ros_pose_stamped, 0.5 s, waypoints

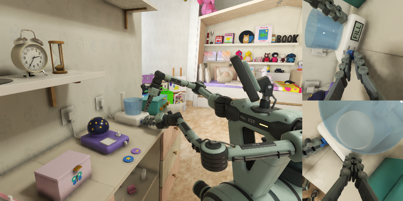R 388 -574 800, 33 -15 -93, -23 -97 7, 0. L 431 -470 753, 44 -85 -30, -59 -2 -81, 9. Camera 799 483 1159, -38 -89 -25, -92 39 0
right_pose: {position: {x: 0.3877, y: -0.5738, z: 0.8000}, orientation: {x: 0.976, y: -0.110, z: 0.177, w: 0.057}}
right_gripper: {position: 0.0000}
left_pose: {position: {x: 0.4310, y: -0.4701, z: 0.7527}, orientation: {x: 0.402, y: -0.701, z: 0.589, w: 0.025}}
left_gripper: {position: 0.0085}

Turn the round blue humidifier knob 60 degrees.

right_pose: {position: {x: 0.3876, y: -0.5741, z: 0.7911}, orientation: {x: 0.978, y: -0.108, z: 0.171, w: 0.057}}
right_gripper: {position: 0.0004}
left_pose: {position: {x: 0.4320, y: -0.4705, z: 0.7517}, orientation: {x: 0.396, y: -0.705, z: 0.588, w: 0.023}}
left_gripper: {position: 0.0188}
